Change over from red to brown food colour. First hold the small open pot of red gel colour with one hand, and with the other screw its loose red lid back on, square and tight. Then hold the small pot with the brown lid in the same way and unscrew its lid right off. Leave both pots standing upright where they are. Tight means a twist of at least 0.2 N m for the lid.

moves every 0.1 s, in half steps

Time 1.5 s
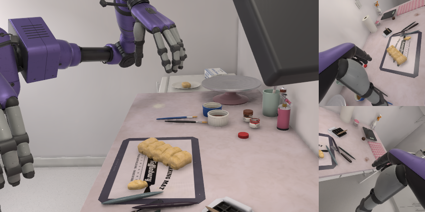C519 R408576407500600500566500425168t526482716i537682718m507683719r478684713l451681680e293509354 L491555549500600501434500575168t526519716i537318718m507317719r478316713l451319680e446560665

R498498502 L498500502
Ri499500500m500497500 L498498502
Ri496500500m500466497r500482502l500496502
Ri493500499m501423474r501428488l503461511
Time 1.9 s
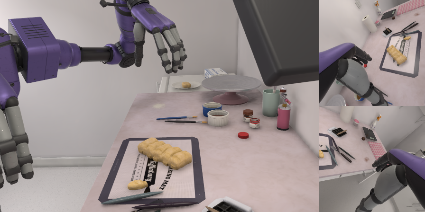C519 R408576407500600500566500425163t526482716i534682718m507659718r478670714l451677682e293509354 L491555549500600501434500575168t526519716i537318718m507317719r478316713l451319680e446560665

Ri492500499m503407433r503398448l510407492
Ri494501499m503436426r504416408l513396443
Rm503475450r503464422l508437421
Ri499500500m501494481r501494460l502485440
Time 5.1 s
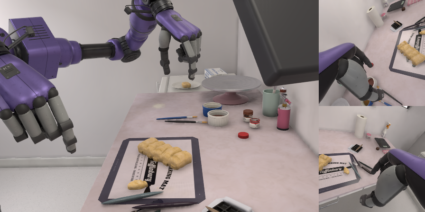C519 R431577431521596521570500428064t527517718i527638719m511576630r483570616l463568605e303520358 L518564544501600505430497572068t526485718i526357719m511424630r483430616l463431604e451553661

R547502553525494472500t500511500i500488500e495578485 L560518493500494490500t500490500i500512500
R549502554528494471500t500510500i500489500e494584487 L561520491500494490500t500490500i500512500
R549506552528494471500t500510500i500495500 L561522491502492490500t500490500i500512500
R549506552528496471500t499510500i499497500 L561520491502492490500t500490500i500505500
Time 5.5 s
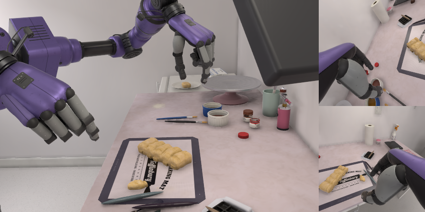C519 R444578443536585539573500432045t527531718i527627719m511576630r483570616l463568605e304534357 L532569542504600508427497569048t526472718i527372719m511424630r483430616l463431604e454548659

R549506552530496471500t499499500i499499500 L561520491502492490500t500490500i500505500
R549506554530494469500t500505499i500490499m500500498r500500498l501501498e494610501 L561522491502492490500t500490500i500504500
R551508552532496469500t501503500i500499500m500500501r500499500l501500500e495612507 L561524491502494490500t501496499i501509499m500499499r500500498l500500499
R552508550532496471500t501510499i501494499m500501500r500500499l500500499 L560524493502494488500t500498500i499502500m500499500r500500499l500501500
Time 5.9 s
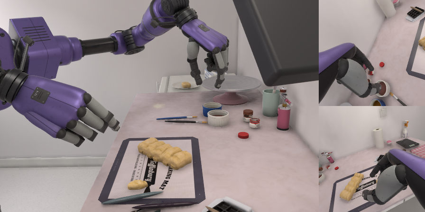C519 R457578456548566558577501436038t527536717i527624719m511576629r483570615l463568604e305552358 L546574539507599512424497565035t527462717i527378719m511424629r483430615l463431604e458543655

R551508552532496471500t500503500i499504500m500501502r500500501l500500501 L560522493502494488500t500493499i500505499l500500499
R549508554532496471500e502626535 L558524492502494490500t500498500i499498500m500500501l500500501
R551512554531498473500m500500501e506624546 L558526492502494490500
R553510553531500473500t500499501e510624559 L560526493504492491500
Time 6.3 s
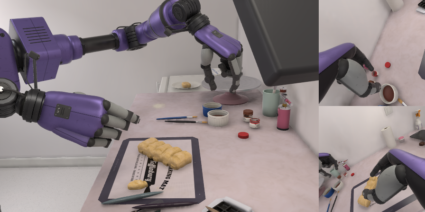C519 R469579469553544572580501440037t526538717i526626719m511576630r483570615l462568605e307574365 L560580538509598516421498561034t527460717i527376719m511424630r483430615l462432604e461538650

R553508556529500475500 L558526492502494490500
R553510555529500477500 L558528492502494490500
R553510555528500479500e519600583 L556530496502494490500
R555510555526502480500e526574580 L556534496501496492500
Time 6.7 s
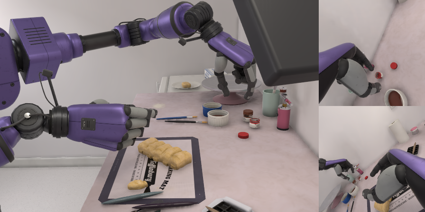C519 R482580481554520581583500444037t526538718i526626719m511576630r483570616l463568605e312593380 L573587536511597520418497558034t527460717i527376719m511424630r483430615l462432604e466532643

R555508557524504482500e532556581 L556534496501496492500
R552506558521504486500e535550586 L553536498499496492500
R551506556518504489500e535542586 L547536499500498490500
R545504551514504492500e536530580 L538538503499498492500e520478459
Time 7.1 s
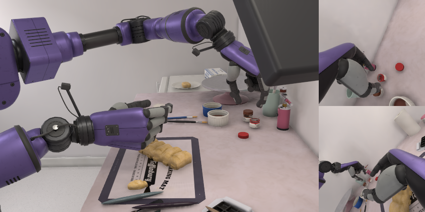C519 R494580494553503585585499447037t526538718i526626719m511576630r483570616l462568605e320599395 L585596535512597522417497556034t527460717i527376719m511424630r483430615l462432604e470528637

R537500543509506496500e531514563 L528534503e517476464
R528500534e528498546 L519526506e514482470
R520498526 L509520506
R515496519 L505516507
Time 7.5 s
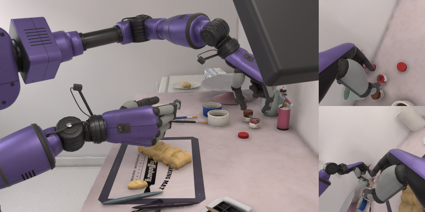C519 R500580501554499584584499446037t526538718i526626719m511576630r483570616l463568605e325600405 L589602536513597522417499556034t527460717i527376719m511424630r483430615l462432604e471526635

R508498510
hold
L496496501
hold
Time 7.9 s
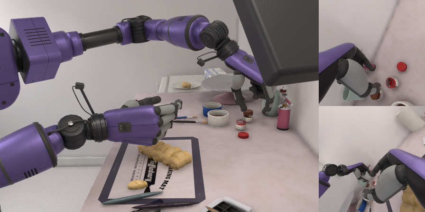C519 R501580501556500583583500444037t526538718i526626719m511576630r483570616l463568605e326600407 L589603536514597521417500556034t527460717i527376719m511424630r483430615l462432604e470527635

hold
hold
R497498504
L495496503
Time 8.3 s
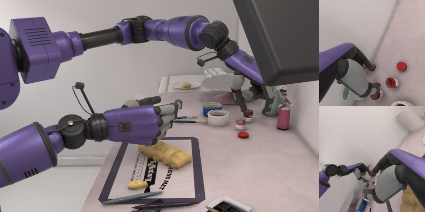C519 R501580501556500583583500444037t526538718i526626719m511576630r483570616l463568605e326600407 L589603536514597521417500556034t527460717i527376719m511424630r483430615l462432604e470527636

hold
hold
hold
L483496503500504500500
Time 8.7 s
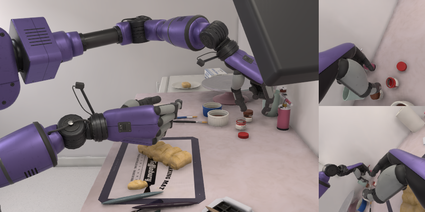C519 R501580501556500583583500444037t526538718i526626719m511576630r483570616l463568605e326600407 L589603536514597521417500556034t527460717i527376719m511424630r483430615l462432604e470527636

L473496503498510502500
L475496505495522503500
L484498507495534507500
L491498506492542511500
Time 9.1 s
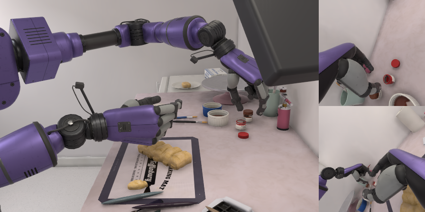C519 R501580501556500583583500444037t526538718i526626719m511576630r483570616l463568605e326600407 L585603536516597516430499572034t527460717i527376719m511424630r483430615l462432604e467531641

L493498507492544513500
L494494509492544513500
L495494507490544510500
L497494506492544513500
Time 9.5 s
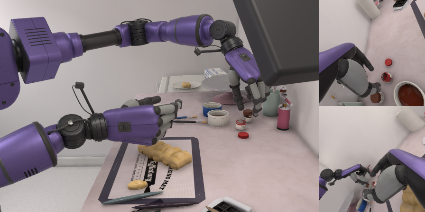C519 R501580501556500583583500444037t526538718i526626719m511576630r483570616l463568605e326600407 L583603537512599506461499592034t527460717i527376719m511424630r483430615l462432604e468531640

L495496505495546513500
L496494501495544513500
L494496501497542514500e551456379
L492494501500536512500
